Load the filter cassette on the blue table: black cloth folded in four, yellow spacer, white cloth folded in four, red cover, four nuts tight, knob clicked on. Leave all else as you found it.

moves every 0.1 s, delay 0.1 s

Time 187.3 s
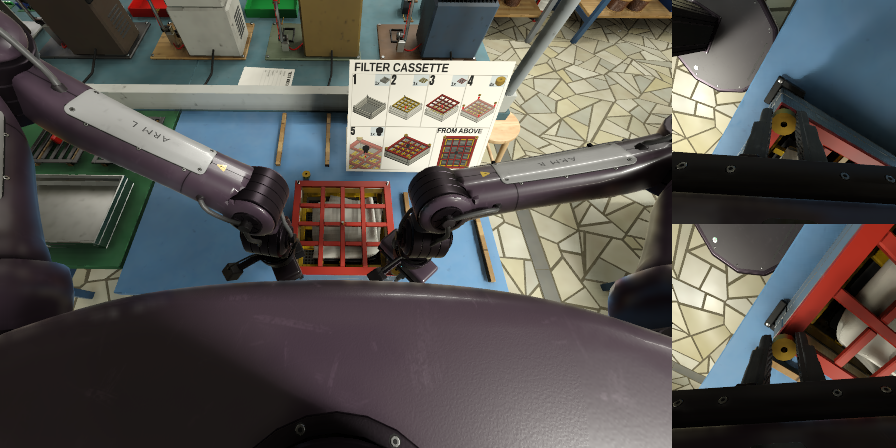C566 R534650290499600500445500583023e603556297 L472649291500600500466500594023e414538311

R501500500500555499500 L501501499500554500500
R501500500500555500500e498497502 L501501499500554500500e499502501
R501500500500555500500e498492503 L501500499500555500500
R501500499500554500500 L501500499500555500500
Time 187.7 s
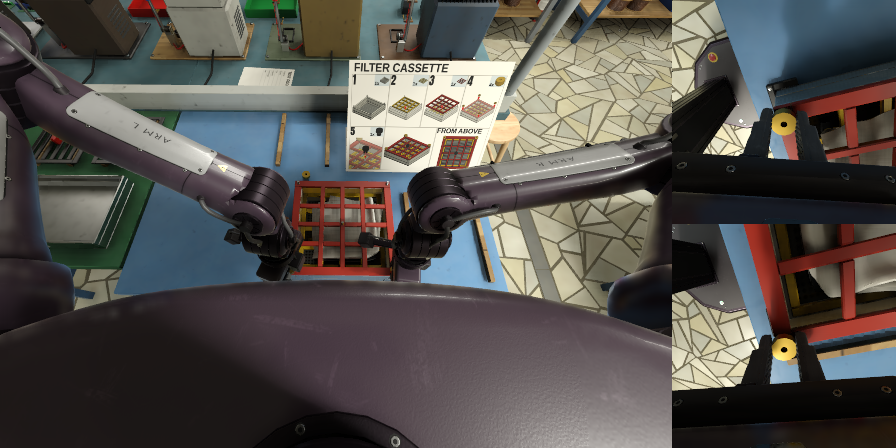C566 R534650290500600500525500597023e603556297 L472649291500600500545500589023e414539310

R501500499500555500510 L501501499500554500510
R501500498500555500500e499504499 L501501499500554500500
R500500498500547500500 L501500498500547500500
R500499498500509500500 L501500498500508500500
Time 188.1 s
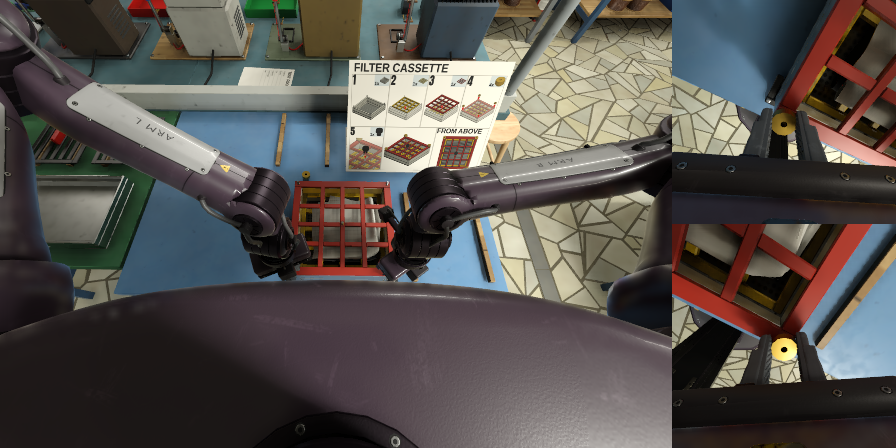C566 R534650290500600500588500548031e603556297 L472649291500600500596500528026e417535311

R500499499500468500500 L500500499500467500500
R499500499500448500500 L499500500500449500500
R499499500500445500500e497493502 L499500499500446500500
R499499499500446500500 L499500499500445500500
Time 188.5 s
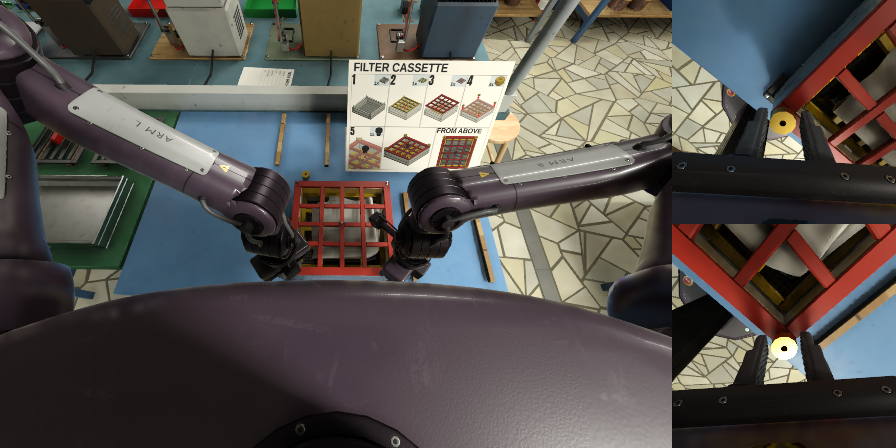C566 R534650290500600500557500582033e603556297 L472650291500600500574501568033e415537311

R500500498500446500500 L500499499500445500500
R500500499501445500500e496492503 L500499499500446500500
R500499499501445500500 L500500499501446500500
R499499499500445500500 L500500499501445500500e495509498
